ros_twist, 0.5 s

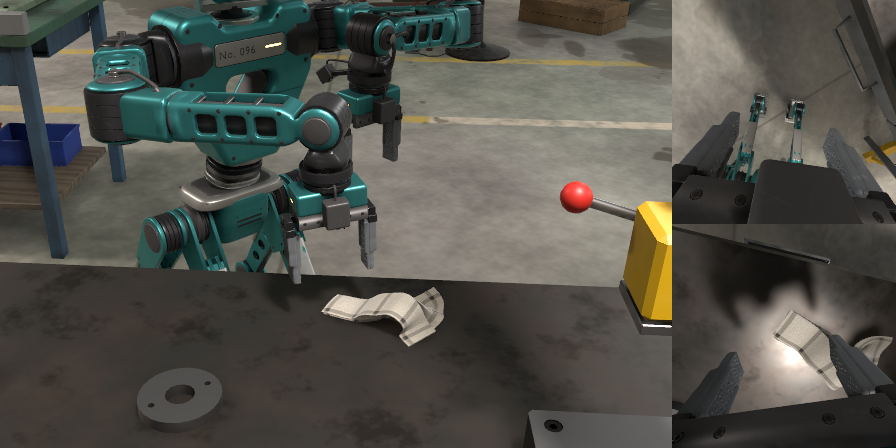R 573 -208 78, 2 4 -100, 39 92 5, 94. L 410 9 121, 0 0 -100, 0 -100 0, 94. Camera 1272 -801 619, -67 58 -46, 65 76 0

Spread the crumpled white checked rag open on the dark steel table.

right_twist: {linear: {x: 0.000, y: 0.000, z: -0.024}, angular: {x: -0.01, y: 0.01, z: 0.00}}
right_gripper: {position: 0.054}
left_twist: {linear: {x: 0.000, y: 0.000, z: 0.000}, angular: {x: 0.00, y: 0.00, z: 0.00}}
left_gripper: {position: 0.094}
